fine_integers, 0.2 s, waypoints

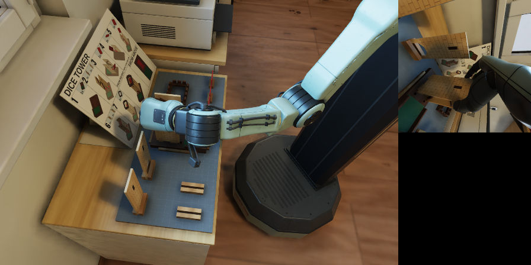R 606 -165 909, -38 -60 -71, 84 -54 1, 50, tips 19 9 149, 20 102 150, 8 54 75, -14 51 68. Base. Camera 735 295 1527, -26 -49 -83, -90 44 3
60582,-16451,90925,22872,12381,-9371,4984,1931,903,14866,1967,10199,14980,786,5394,7538,-1355,5087,6797,0,0,0

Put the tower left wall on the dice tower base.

60592,-16454,90421,22864,12390,-9354,3447,2065,3128,14693,2149,8086,14799,785,5397,7529,-1352,5091,6789,-1,0,1
